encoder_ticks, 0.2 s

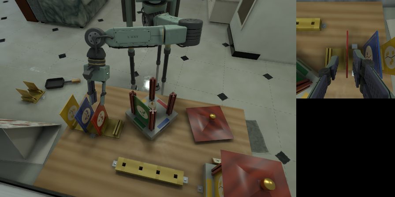R joints -21 107 83 110 101 82 -73, 710 -307 190, 48 -15 -86, -32 -95 -2, 28. Torso joints 618. Base. Camera 1129 -158 724, -60 9 -79, 13 99 2
1812,3266,2991,3297,3196,2985,1217,28,618,0,0,2048

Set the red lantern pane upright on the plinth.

1821,3257,3005,3292,3210,2975,1216,28,618,0,0,2048
